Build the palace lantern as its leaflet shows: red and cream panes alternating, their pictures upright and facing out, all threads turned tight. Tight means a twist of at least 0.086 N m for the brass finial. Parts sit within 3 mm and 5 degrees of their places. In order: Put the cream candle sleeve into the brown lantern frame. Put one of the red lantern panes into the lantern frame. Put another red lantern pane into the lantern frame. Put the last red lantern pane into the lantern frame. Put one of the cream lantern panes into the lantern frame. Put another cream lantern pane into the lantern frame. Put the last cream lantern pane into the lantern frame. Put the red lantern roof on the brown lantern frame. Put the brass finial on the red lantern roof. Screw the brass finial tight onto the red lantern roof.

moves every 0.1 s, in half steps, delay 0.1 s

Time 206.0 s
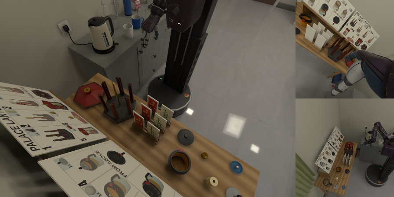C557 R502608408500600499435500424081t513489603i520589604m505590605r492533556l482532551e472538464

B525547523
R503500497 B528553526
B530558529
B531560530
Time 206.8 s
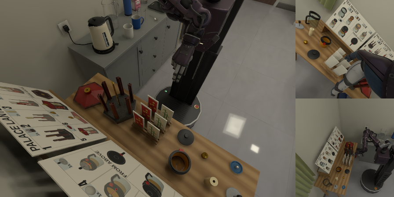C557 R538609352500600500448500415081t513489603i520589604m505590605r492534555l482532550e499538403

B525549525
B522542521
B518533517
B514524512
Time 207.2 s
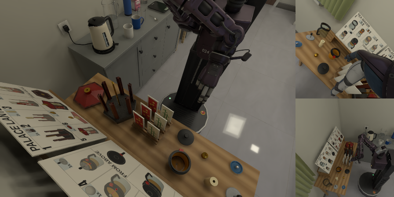C557 R556609331500600500454500411081t513489603i520589604m505590605r492534555l482532550e512538380

B508514507
hold
hold
hold
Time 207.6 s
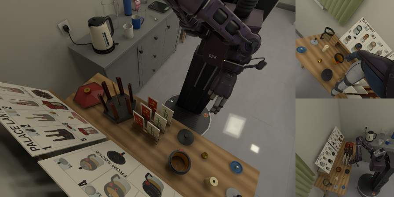C557 R561609325500600500456500410081t513489603i520589604m505590605r492534555l482532550e515538376

hold
hold
hold
hold
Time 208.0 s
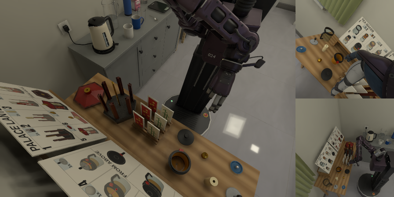C557 R561609326500600500456500410081t513489603i520589604m505590605r492534555l482532550e515538376

hold
R503510484499500498500t500509501i500488501m500491500e508500494
R505524464499498498500t500512501i500485501m500488500e510510480
R506540437497498495500t500514501i500487500m500488500e508530461
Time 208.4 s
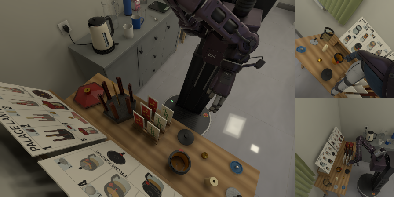C557 R561610324501600499456500410076t513495604i520581606m505584605r492534555l482532550e516539374

R506552418497496491500t500505500i500496500m500495500e505550449
R505562406495496490500t500505500i500498500m500495500
R506564402493496489500t500505500i500497500m500498500
R508564402493496489500t501517499i500491499m500492499r500501498l500500498
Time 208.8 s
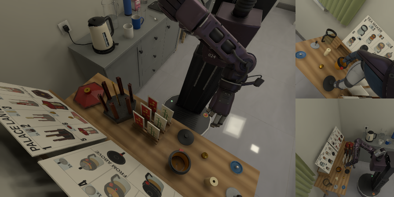C557 R562621308507600498458501409057t513504605i520573605m505575605r492534555l482532550e518550364

R508562404493496489500t500506500i500497500m500497500r500501500l500501499
R506564404493496489500t500496500i500503500m500499500r500500501
R506564404493496489500m500502500l500500501
R506564404493496488500
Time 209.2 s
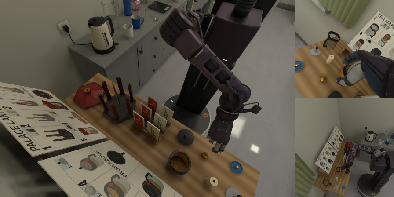C557 R563633288514599495460501408049t513510605i520571605m505571605r492534555l482533549e521565354

R507562406493496488500m500501500
R507560414493498489500
R508554425494498492500e533590474
R507550442495498494500e530584482
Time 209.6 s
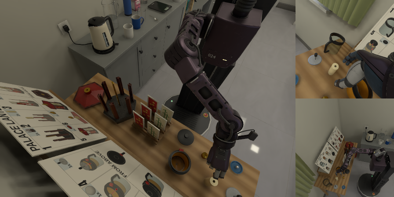C557 R564646270521597492463501407054t513506605i520572605m505573605r492534556l482533550e527582347

R504544459495498496500
R502530478497500497500
R500514492e502534501
hold
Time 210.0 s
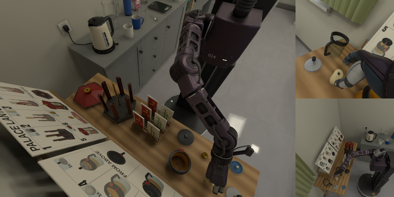C557 R565653263524597491463501407054t513506605i520572605m505573605r492534556l482533550e530592346

R500500500
hold
hold
hold
hold
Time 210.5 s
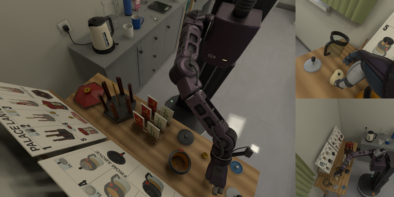C557 R565653262524597491463500407054t513506605i520572605m505573605r492534556l482533550e530594346

hold
R503498503
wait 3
R500512500t500505500i500495500m500495500
R499526498e504534501
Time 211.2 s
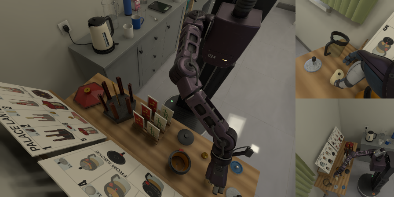C557 R565653263524597491463500407054t513506605i520572605m505573605r492534556l482533550e530594346

R499536498t500502500i500498500m500499500e506548502
R498538499t500510499i500495500m500496499r500500499l500500499e505548504
R499532502t500504500i500497500m500498500e502538507
R501528502t500512498i500493499m500493499r500500498l500500498
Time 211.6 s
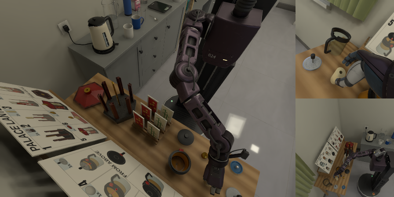C557 R564660262524597491463501407041t513514604i520566605m505567605r492534555l482533550e531603347

R502516501t500496500i500502500m500501501r500500501l500500501
R502506501r500500501
hold
Rm500501500
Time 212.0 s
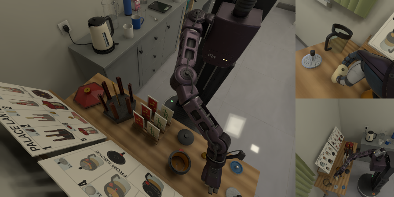C557 R564663262524597491463500407042t513513604i520567605m505567605r492534555l482533550e532605347

hold
Rt500506500i500495500m500495500
Rt500506500
Ri500495500m500495500
Rt500504500i500495500m500494500
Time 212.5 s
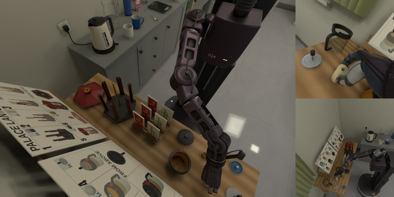C557 R564663262524597491463500407035t513516604i520563605m505563606r492534555l482533550e532605347

Rt500504500i500495500m500495500
Ri500495500m500494500
Rt500499500i500497500m500497500
Rt500508498i500497499m500496498r500500499l501500499
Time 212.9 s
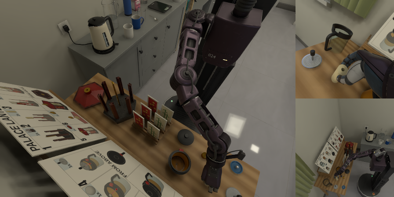C557 R564663262524597491463500407028t513517605i520558606m505558606r492534555l482533550e532605347

Rt501517496i499494498m500493497r500500498l501500498
Rt502524493i499491497m500491496r500500497
R502488501l501500498
R502470501i499489497m499489496r500500498l501500498e491494503
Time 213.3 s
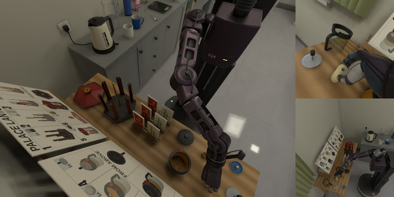C557 R564663262524597491463500407025t513520604i520557605m505557605r492534553l483533548e531604347

R495444503500502500500r500500498e480490504
R486420506502506501500r500500498l500500498e471474508
R465408513504516501500e465456504
R446408519506526500500r500500498l500500498e457448510
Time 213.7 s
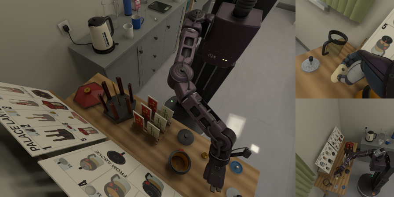C557 R561649263523597491459501409024t513521604i521557605m504557605r492533551l483533546e526600348

R428418524509532497500e454448513
R419422526511536497500
R417428527511538497500r500501498l500501499
R417430527512540495500e470430518
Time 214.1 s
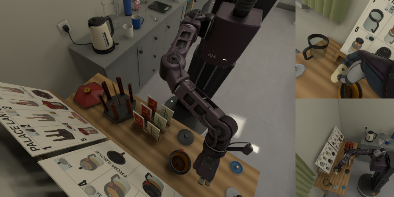C557 R546633268523597491439507421024t513521604i521557605m504557605r492534549l482533544e518590351

R415430527510540495500e472414523
R413428526510540495500e482406524
R414430529510538495500e489418524
R415428527510540495500e498426522
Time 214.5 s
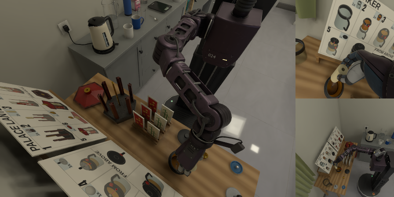C557 R528620273525596491421515441024t513521604i521557605m504557605r492534548l482534544e513573355

R414428529509540492500e500434521
R417428527509540492500e507442519
R424434525508536494500e512456514
R439446522506530495500e513470506
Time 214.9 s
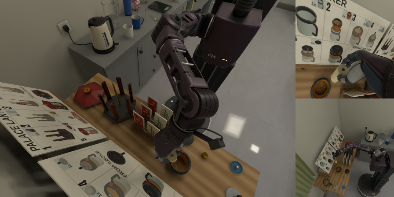C557 R511606278528596489409522466024t513521604i521557605m504557605r492534548l482534544e514561359

R458464515503520497500e510484503
R479480508502510499500
R495492503
R502496501500502500500
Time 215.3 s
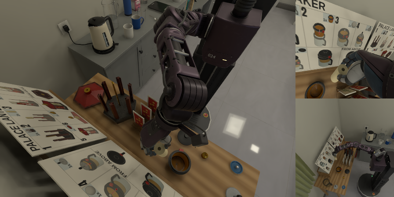C557 R505601280528595488407525475024t513521604i521557605m504557605r492534548l482534544e515559360

hold
hold
hold
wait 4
R492498519499494502500
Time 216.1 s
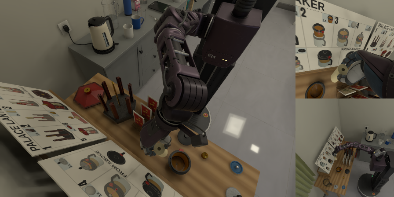C557 R505601280529595488406525475024t513521604i521557605m504557605r492534548l482534544e515559360

R480496538499488504500
R460492565496480505500i497488497m501490496r499501499l500501499e430464575
R450490585494476507500e421464597
R444490598494472507500e417474611
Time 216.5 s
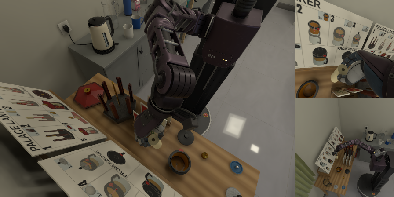C557 R498600291526596489409521464025t513520604i520557605m505557605r491535547l482535543e503553373

R443490600494470507500e422492614
R442490597496468507500e430504615
R440492597494470507500e436516617
R441492599494470507500e444526617
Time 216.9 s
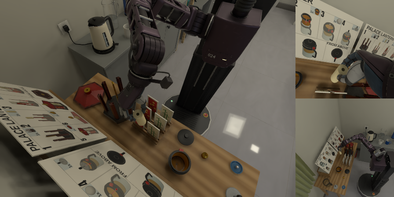C557 R486599310524597490418514445025t513520604i520557605m505557605r491535547l482535543e488553396

R441490599492470506500e452536619
R441490599494470507500e461544616
R439490599493470504500e469552610
R439492599493470504500e477558606
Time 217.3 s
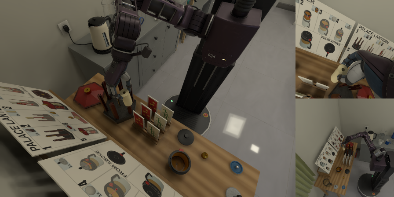C557 R473597330522597489431508428025t513520604i520557605m505557605r491535547l482535543e480562419

R442492597493470504500
R445496592493472504500
R450500583493476502500
R459508567496480501500
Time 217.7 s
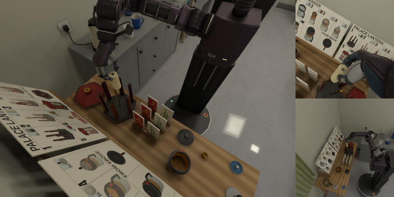C557 R462597348522597487445502416025t513520604i520557605m505557605r491535547l482535543e478574436

R469512549498484501500
R484512526499490502500
R495508511
hold
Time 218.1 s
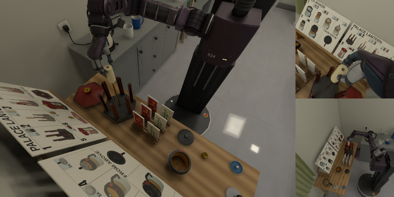C557 R457599355523597487452500412025t513520604i520557605m505557605r491535547l482535543e478579441

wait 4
R502498499
hold
hold
R503502497499500502500
R503506497
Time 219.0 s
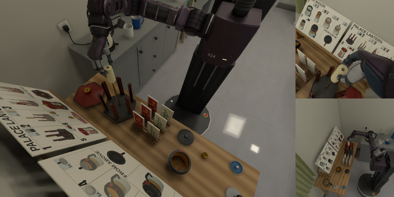C557 R457599355522597488452500412025t513520604i520557605m505557605r491535547l482535543e478579441

R503508497501500504500
R503506497t500522494i499489497r500501500
R503504497
R502504499
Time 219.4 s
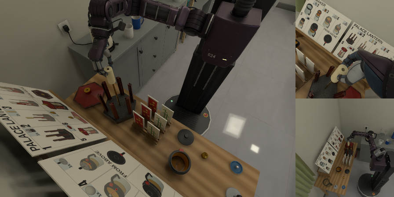C557 R457601354521597488452499412025t512520604i520557605m505557605r491536547l482535543e478579441

R502506501
R502510501t503519494i498491497m500491497
R502514499t503515496i498492498m500493498
R502514499
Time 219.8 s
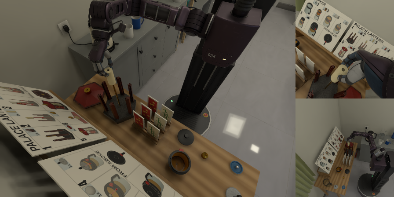C557 R457603354521597488452499412025t512520604i520557605m505557605r491536547l482535543e478580441

R502510499
R502506501
hold
Rt501517495
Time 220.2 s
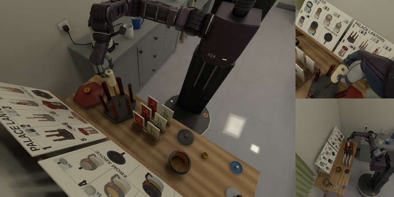C557 R457605354521597488452499412025t513520605i520557605m505557605r491536547l482535543e478581442

Rm500492497
Ri498491497
Rt502518495m500491497
R502506499501500502500i499490497
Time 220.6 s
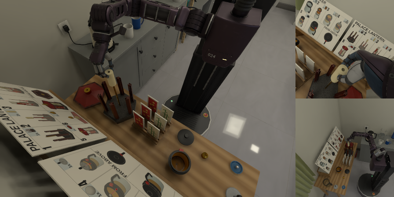C557 R457605354521597488452499412025t513520604i519557605m505557605r491536547l482535543e478581442

R504520499t502519494
R504538499t502520494
R504556499
R502572501t502520494m500490497
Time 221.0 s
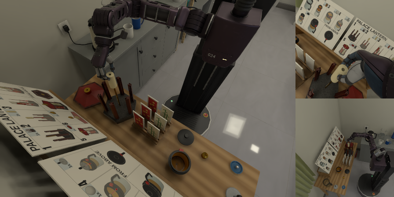C557 R457611354520597489452499412025t513520604i520557605m505557605r491536547l482535543e478583443

R502578501i498489497
R502580499t502521493
R502582499m499490496
R502582499t502522493m499489496
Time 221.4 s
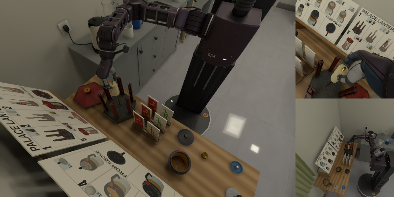C557 R457628354520597489452500412025t513520604i520557605m506557606r491536547l482535543e478587444

R502580501
R502580501
R502580499
R502572499
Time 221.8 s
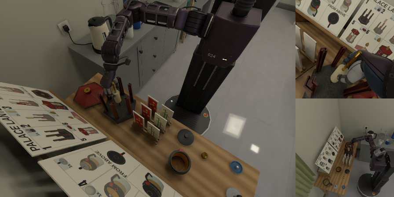C557 R457644354520597489452500412025t513520604i520557605m505557605r491536547l482535543e478589443

R502558499e497512489
R502540501e496510493
R502526501e498508493
R502516499
